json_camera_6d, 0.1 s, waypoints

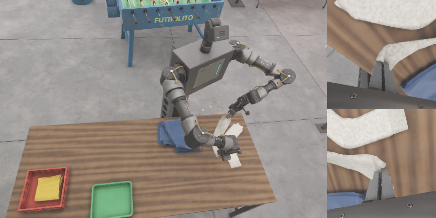R 400 309 1432, 7 37 93, 14 92 -37, 4. L 499 60 1615, -32 58 75, -67 43 -61, 2. Base. Camera 2239, 8 -57 -82
{"right": {"position": [0.400, 0.309, 1.432], "rotation": [0.987, -0.159, -0.008, 0.144, 0.917, -0.371], "gripper": 0.004}, "left": {"position": [0.499, 0.060, 1.615], "rotation": [0.674, 0.695, -0.251, -0.666, 0.426, -0.612], "gripper": 0.002}, "base": [0.000, 0.000, 0.000]}

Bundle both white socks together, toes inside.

{"right": {"position": [0.420, 0.299, 1.430], "rotation": [0.986, -0.165, -0.003, 0.153, 0.917, -0.370], "gripper": 0.000}, "left": {"position": [0.517, 0.050, 1.614], "rotation": [0.681, 0.690, -0.247, -0.660, 0.432, -0.615], "gripper": 0.000}, "base": [0.000, 0.000, 0.000]}
